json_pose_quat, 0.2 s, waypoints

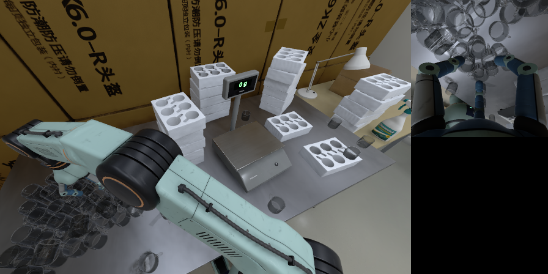R 441 474 976, 0 -1 -100, 45 -89 1, 62, tips 0 -39 146, 34 20 146, -34 19 146. Base. Head -22 47. Camera 48 182 1505, 63 -26 -73, -38 -93 0
{"arm": {"position": [0.441, 0.474, 0.976], "rotation": [0.003, 0.973, 0.232, -0.002], "gripper": 0.062, "thumb": [0.000, -0.039, 0.146], "index": [0.034, 0.020, 0.146], "middle": [-0.034, 0.019, 0.146]}, "base": [0.000, 0.000, 0.000], "head": [-0.387, 0.820]}

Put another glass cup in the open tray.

{"arm": {"position": [0.441, 0.473, 0.976], "rotation": [0.001, 0.973, 0.231, 0.001], "gripper": 0.063}, "base": [0.001, 0.016, -0.002]}
